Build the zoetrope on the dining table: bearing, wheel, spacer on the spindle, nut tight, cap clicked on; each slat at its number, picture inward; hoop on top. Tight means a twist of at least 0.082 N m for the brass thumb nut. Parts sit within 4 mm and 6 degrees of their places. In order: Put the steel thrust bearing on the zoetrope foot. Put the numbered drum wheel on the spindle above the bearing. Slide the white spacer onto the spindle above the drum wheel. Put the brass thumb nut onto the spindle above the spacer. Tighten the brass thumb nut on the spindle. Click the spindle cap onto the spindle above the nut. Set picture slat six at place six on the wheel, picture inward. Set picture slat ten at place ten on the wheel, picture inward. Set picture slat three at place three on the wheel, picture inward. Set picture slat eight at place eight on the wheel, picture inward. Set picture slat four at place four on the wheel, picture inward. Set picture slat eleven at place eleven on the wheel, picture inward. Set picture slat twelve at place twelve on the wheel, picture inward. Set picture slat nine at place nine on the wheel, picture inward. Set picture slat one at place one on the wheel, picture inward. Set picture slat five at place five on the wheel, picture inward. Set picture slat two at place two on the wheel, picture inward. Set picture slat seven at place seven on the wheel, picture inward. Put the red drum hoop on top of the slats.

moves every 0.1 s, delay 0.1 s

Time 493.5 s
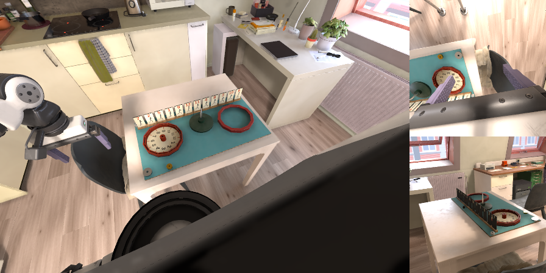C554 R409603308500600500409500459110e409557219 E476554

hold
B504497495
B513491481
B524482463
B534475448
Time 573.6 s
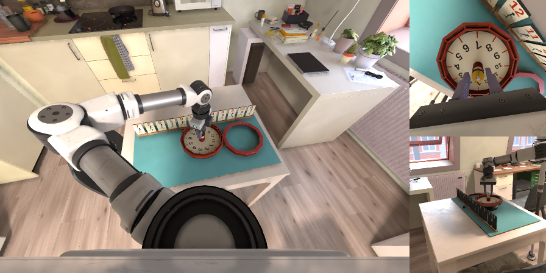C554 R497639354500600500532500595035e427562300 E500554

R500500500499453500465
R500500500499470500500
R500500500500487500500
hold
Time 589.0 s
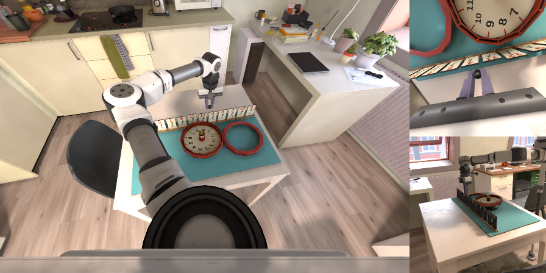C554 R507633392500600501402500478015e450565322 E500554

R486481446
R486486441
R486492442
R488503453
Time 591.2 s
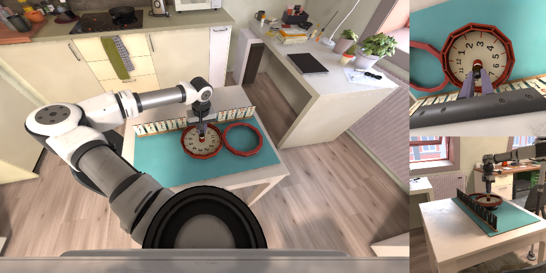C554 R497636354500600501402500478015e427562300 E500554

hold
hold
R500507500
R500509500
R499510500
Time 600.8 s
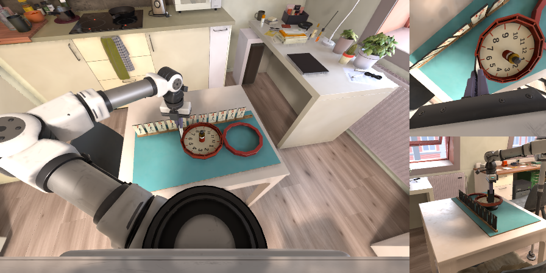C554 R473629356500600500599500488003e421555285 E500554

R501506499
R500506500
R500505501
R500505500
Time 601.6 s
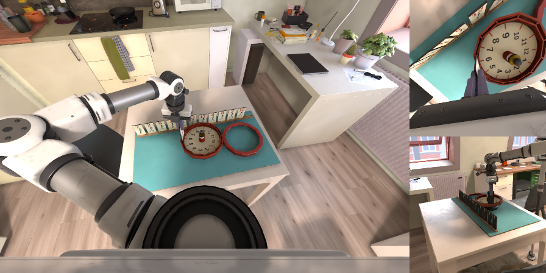C554 R474632357500600500599500488003e420557287 E500554

R500512500
R500512500
hold
hold
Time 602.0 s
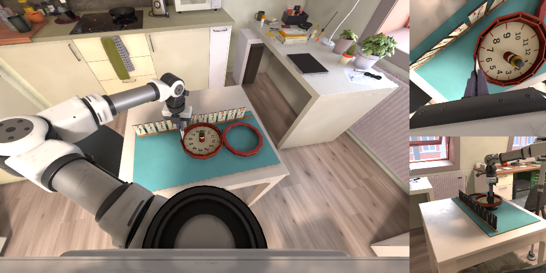C554 R474634357500600500599500488003e420558287 E500554

hold
R499510500
R499512500
R500513500
R500512500
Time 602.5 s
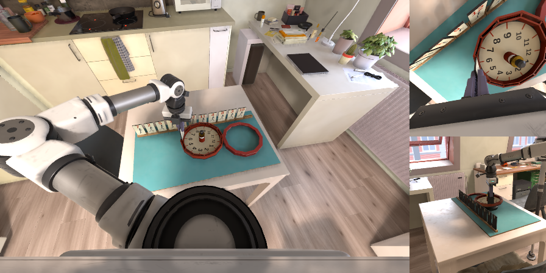C554 R474635357500600500599500488003e420558287 E500554

hold
hold
R499508500499500500510
R499505500499500500507
R500502500
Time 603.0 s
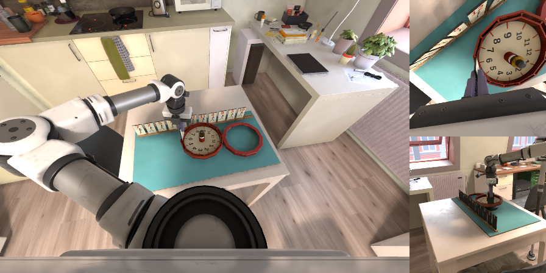C554 R474635357500600500599500488003e420558287 E500554

R500498500500499500505
R500495499
R499496499500500500527
R500492500
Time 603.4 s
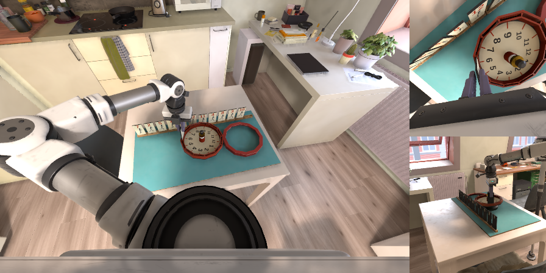C554 R474635356500600500599500488010e420558287 E500554

R500484501
R500476500
R501473501
R508478505500504500500
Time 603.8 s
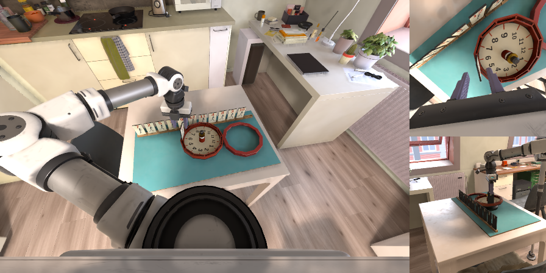C554 R474627356500600500599500488040e421555286 E500554

R518488511500508500500
R532498518500515500500
R544504525500520500500
R553510530500524500500
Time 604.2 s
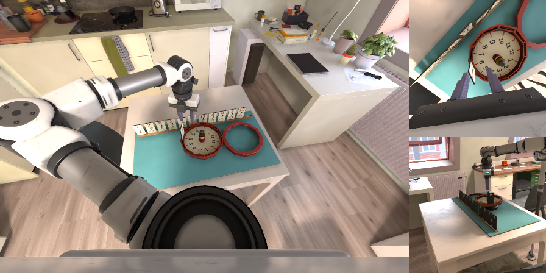C554 R484623362500600500596500472040e425552292 E500554

R557513532500525500500
R557513532501526500500
R557513533501526500500
R557513533501526500500
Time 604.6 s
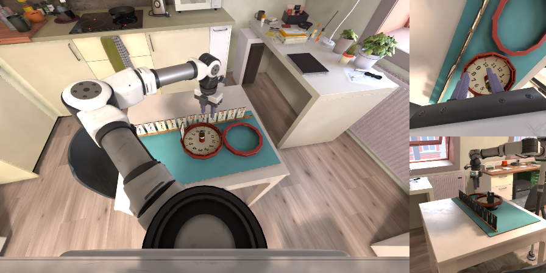C554 R508628375500600499579500439040e440557313 E500554

R558513533501527500500
R558513533501527500500
R557513532500526500500
R553513530500524500500
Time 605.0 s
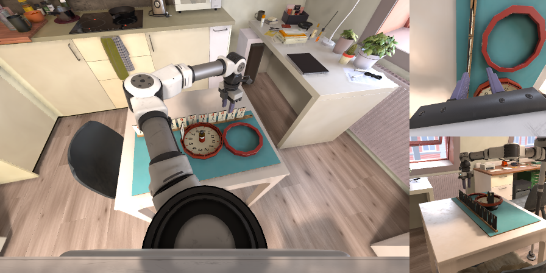C554 R532633389500600499550500414040e462564329 E500554

R547512528501522499500
R535509521501516499500
R523508514501510500500
R511512508501505500500
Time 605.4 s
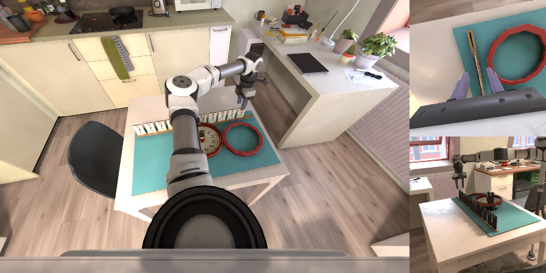C554 R550637399500600499524499403040e485570337 E500554

R503517503
R499520501
R500518500
R500511500
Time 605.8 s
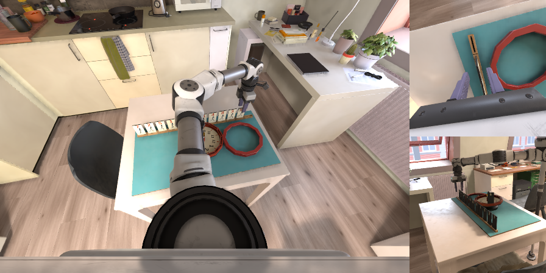C554 R552645401500600500522500402040e489573338 E500554

R500504500
hold
hold
R500501500500500500484
R501503500500500500460
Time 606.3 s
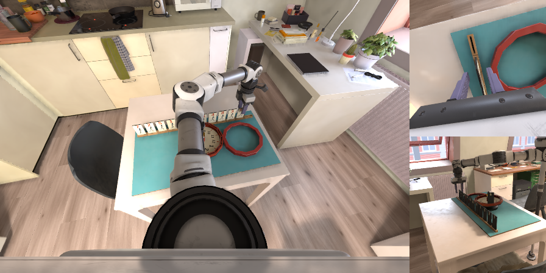C554 R552647400500600500522500402040e489575338 E500554

hold
hold
hold
hold
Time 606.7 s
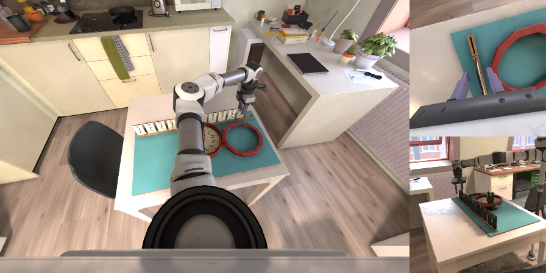C554 R552647400500600500522500402040e489575338 E500554

hold
hold
hold
R500499500
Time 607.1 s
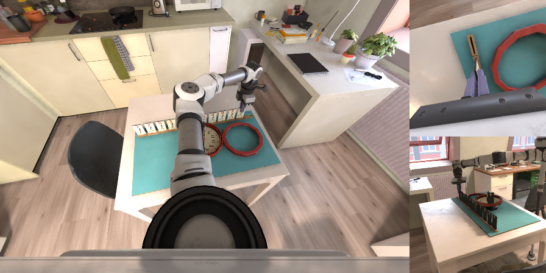C554 R552647401500600500522500402003e489575338 E500554

R500491500
R500480500
R500461500
R499448499
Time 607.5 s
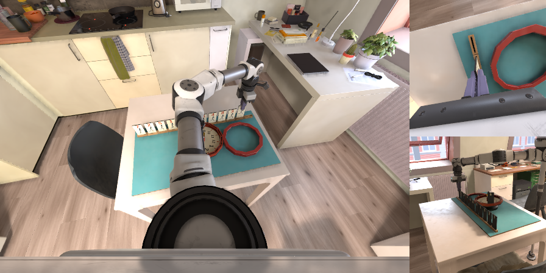C554 R552642401500600500522500402003e489573338 E500554

R496446497500503500500
R490453493500506500500
R477463485499514500500
R464473477499522500500
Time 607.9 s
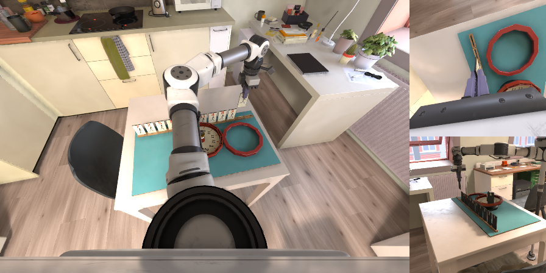C554 R549620398500600500515500401003e486562337 E500554

R452483469500529500500
R444491463500534500500
R443501462499535500500
R447510464499533500500e445509469
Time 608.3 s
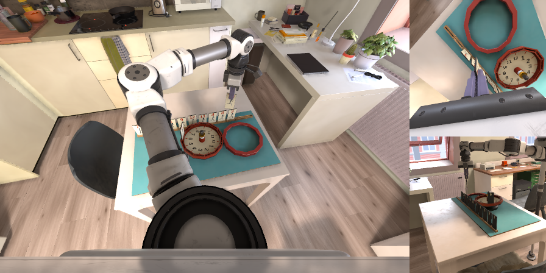C554 R528614385500600501472501404003e463557328 E500554

R459523472499526500500e458517475
R472532481499518500500
R485532490499510500500
R494524496
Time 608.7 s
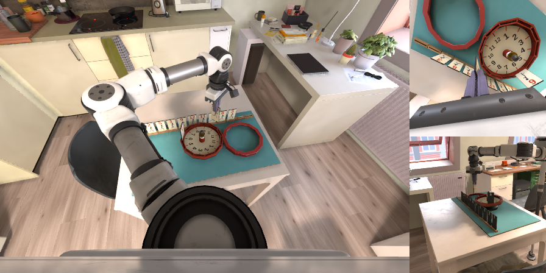C554 R513624374500600500441500419003e444562318 E500554

R499513499500501500500
hold
hold
R499500500
hold
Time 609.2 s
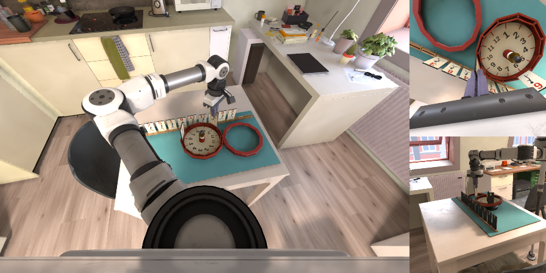C554 R512628374500600500440500420003e443566317 E500554

hold
hold
R500501499
R500502497
R499503496
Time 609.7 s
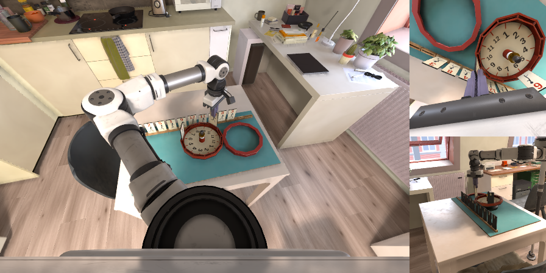C554 R512629374500600500440500420003e443566317 E500554

R499504496500501500500
R499505497
R500505499
R500505500
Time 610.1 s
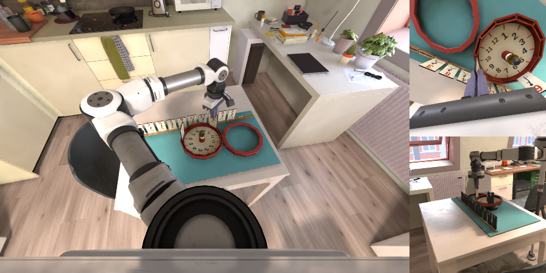C554 R512631372500600500439500421003e442566316 E500554

R501506500
R500506500
R500507500
R500509500
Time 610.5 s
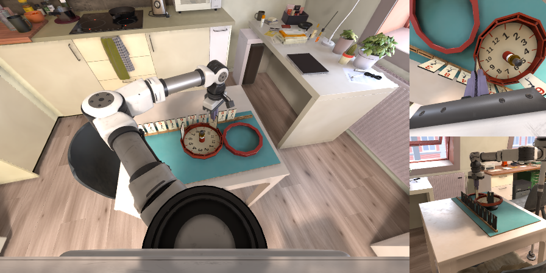C554 R512632372500600500439500421003e442567317 E500554

R500512500
R499512500
R499513500
R499515500
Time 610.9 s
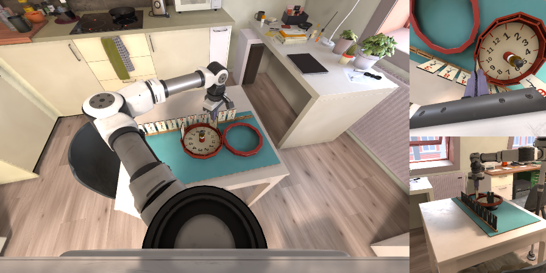C554 R512633373500600500439501421003e442568317 E500554

R500515500
R500514500
hold
R499511500
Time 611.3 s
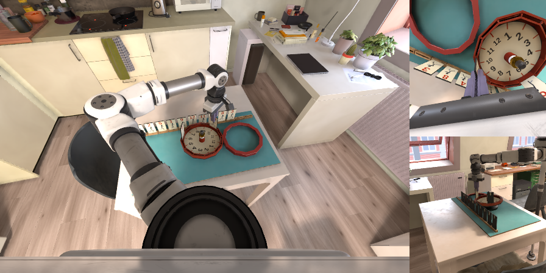C554 R512635373500600500439500421003e442569317 E500554

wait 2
R499508500499500500510
R499505500499500500507
R499502500
R500499500500500500510
hold
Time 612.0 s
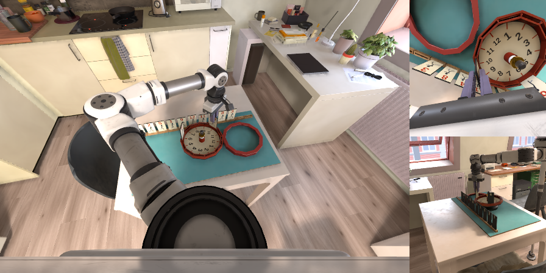C554 R512636372500600500439500421013e442569317 E500554

R500496500500500500531
R500490500
R500481501
R500473501
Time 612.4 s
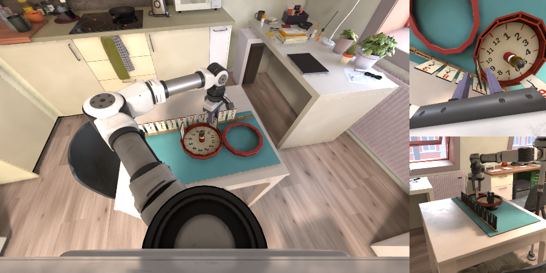C554 R512633372500600500439500420040e442567316 E500554

R502471502500498500500
R508481508500491500500
R518495516500484500500
R529510527500474500500
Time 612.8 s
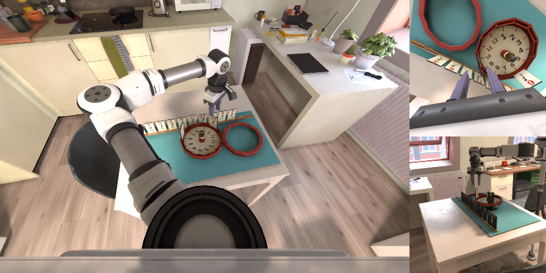C554 R513623374500600500444500417040e444562317 E500554

R538519536500465500500
R543524540500461500500
R542524539500462500500
R534522532501469500500
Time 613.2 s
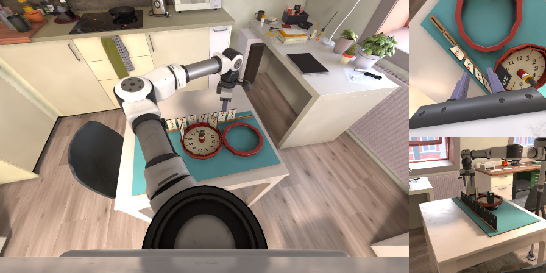C554 R528629387500600499487499401040e460565329 E500554

R524520522501478500500
R512522512501488500500
R504524504
R500525501
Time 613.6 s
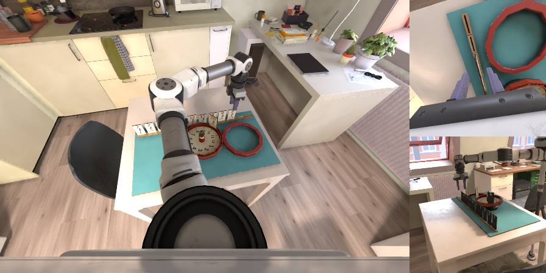C554 R539638397500600499521499402040e475570335 E500554

R500522500
R500513500
hold
hold
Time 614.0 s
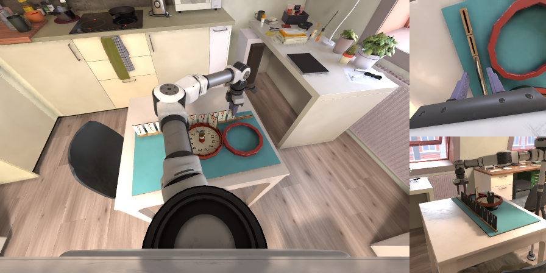C554 R539647397500600500521500402040e475575335 E500554

hold
R500502500500500500484
R500504500500500500460
hold
hold
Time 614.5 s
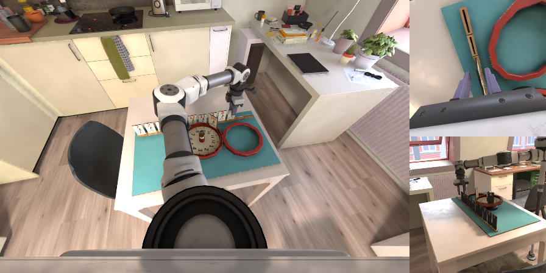C554 R539647398500600500521500402024e476575335 E500554

hold
hold
hold
R501499499
R501491499
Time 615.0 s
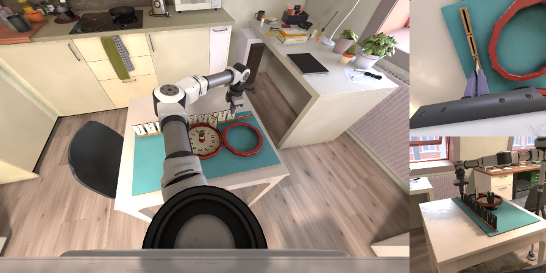C554 R539647398500600500521500402003e476575335 E500554

R500480500
R500463500
R500452499
R498451497500497500500
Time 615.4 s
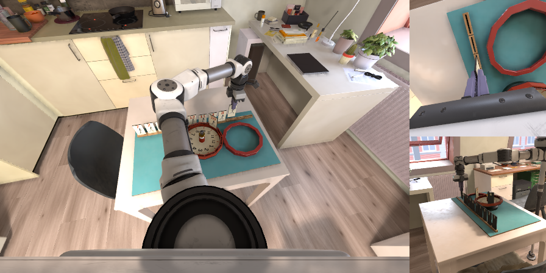C554 R539636397500600500521500402003e475571335 E500554

R496458494499492500500
R489464484499480500500
R483467473500468500500
R475471463500456500500
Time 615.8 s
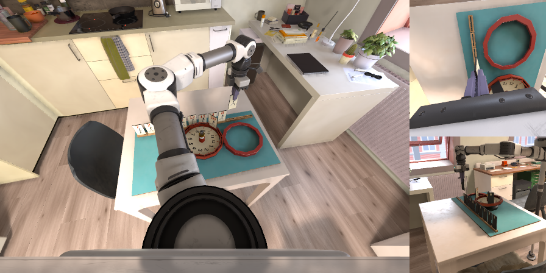C554 R536619392500600500541500409003e471561332 E500554

R471476456499449500500
R470481453499445500500e458478469
R470483453499445500500
R470486453499445500500e463480464
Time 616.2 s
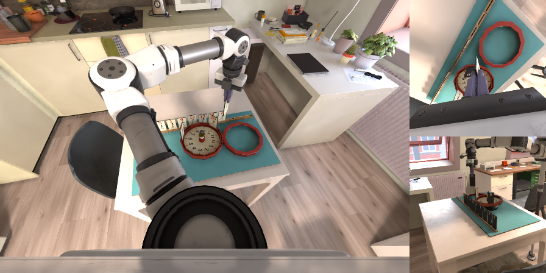C554 R524609374500600501592500460002e454550322 E500554

R470488453499444500500e463490464
R469492453499444500500e463496462
R469496453499445500500e464502461
R470502453499445500500e468498458
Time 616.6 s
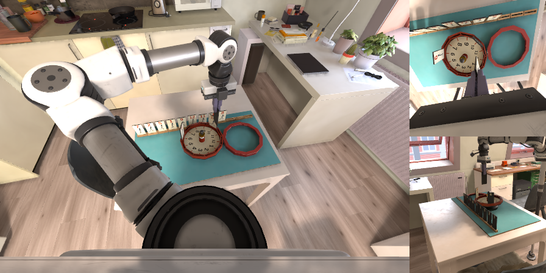C554 R511604354500600501592500539002e438545306 E500554

R471508454499445499500e469507458
R473519458499449499500e472511459
R475530463499455500500e477509462
R482540472499467500500
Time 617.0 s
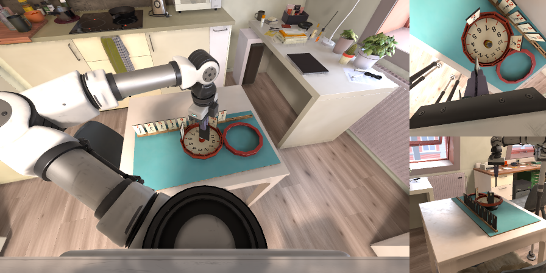C554 R499610336500600500540500592002e425547289 E500554

R489544481500479500500
R495538491500489500500
R498526497
R500513499
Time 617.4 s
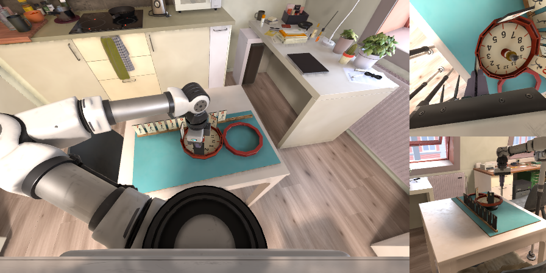C554 R494626329500600500513500599002e420551281 E500554

R500504500500500500500
hold
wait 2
R500500501
R499502502
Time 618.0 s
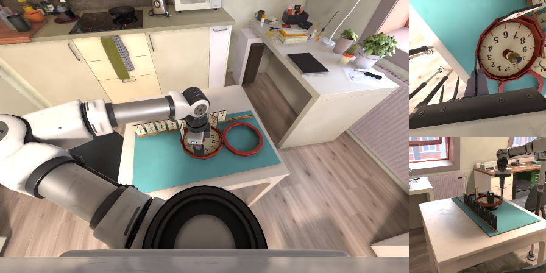C554 R494628329500600500513500599002e420552282 E500554

R499504503
R500504503500499500500
R500505502
R500505500
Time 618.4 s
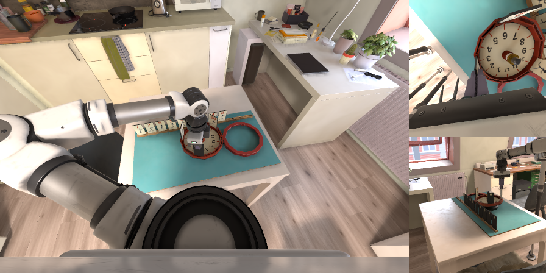C554 R494630330500600500512500599002e420553283 E500554

R500506500
R500507500
R500509500
R500512500
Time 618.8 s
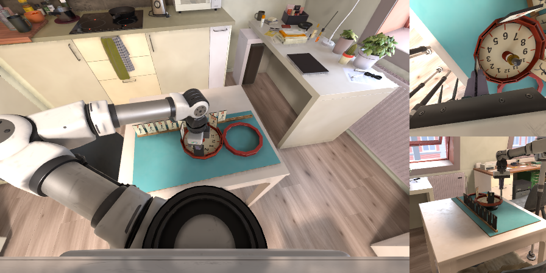C554 R494631331500600500512500599002e420554283 E500554

R500512500
R500512500
R500512500
R500513499
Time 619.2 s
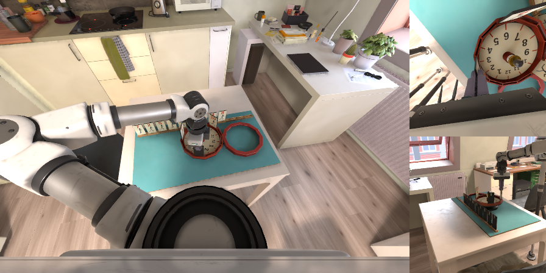C554 R494633331500600500512500599002e420555284 E500554

R500513499
R500514500
R500515500
R500501501
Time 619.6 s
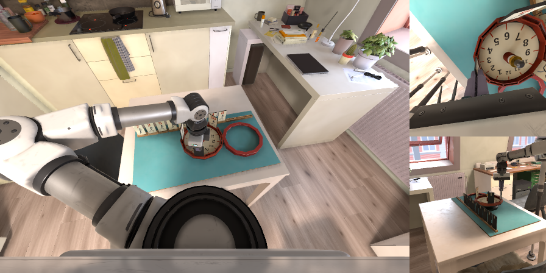C554 R494634331500600501512499599002e420555285 E500554

hold
R500502500
hold
hold
